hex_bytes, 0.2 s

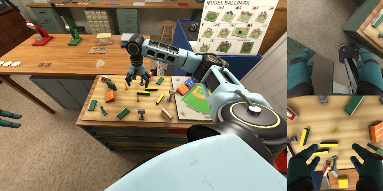R -30 443 429, 1 100 -1, -99 1 13, 81, tips 18 -49 131, 19 49 131, -19 49 131, -19 -48 131. L -479 333 112, 0 100 0, 85 0 53, 112, tips 19 66 131, 19 -66 131, -19 -66 131, -19 66 131. Base. Head -32 53. Camera 580, 0 80 61, 100 0 0

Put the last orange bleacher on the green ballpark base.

86CA9585A8007F669744B8008008008008008008008008008008008008007FB802800800800000800800800800800800800800800800800800800800800800800
